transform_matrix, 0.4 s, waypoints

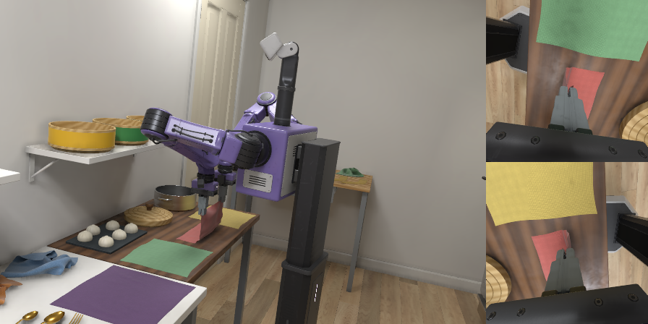R 338 -136 932, 0 0 -100, -99 -17 0, 2. L 302 80 931, 0 0 -100, 99 17 0, 2. Base. Camera -567 1549 1457, 43 -88 -18, -88 -45 11
right matrix: 0.170 -0.985 0.004 0.338 -0.985 -0.170 -0.005 -0.136 0.005 -0.003 -1.000 0.932; gripper: 0.002
left matrix: -0.165 0.986 -0.004 0.302 0.986 0.165 -0.001 0.080 0.000 -0.004 -1.000 0.931; gripper: 0.002
base: 0.000 0.000 0.000

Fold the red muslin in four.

right matrix: 0.171 -0.985 0.003 0.309 -0.985 -0.171 -0.004 -0.142 0.005 -0.002 -1.000 0.901; gripper: 0.000
left matrix: -0.166 0.986 -0.005 0.273 0.986 0.166 -0.002 0.076 -0.001 -0.005 -1.000 0.901; gripper: 0.000
